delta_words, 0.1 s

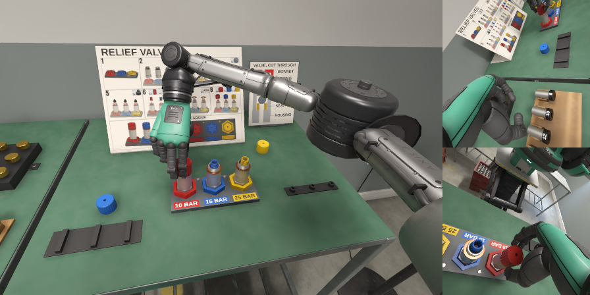R -69 335 350, 0 100 0, -6 0 -100, 41, tips 15 19 124, 24 75 126, 6 75 126, -10 40 66, -22 39 59. L -503 282 200, 0 100 0, -62 0 -79, 13, tips 17 -27 107, 17 -67 108, 6 -43 74, -10 -41 66, -22 -40 59. Base. Head -22 31. Camera 434, 4 63 78, 100 -6 0

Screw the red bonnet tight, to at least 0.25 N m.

R right 0 tipaway 0 close 5t500503500i500496500m500496500r500500500l500500500 L right 0i500500500m500500499r500500500l500500500 B500500500 E501500
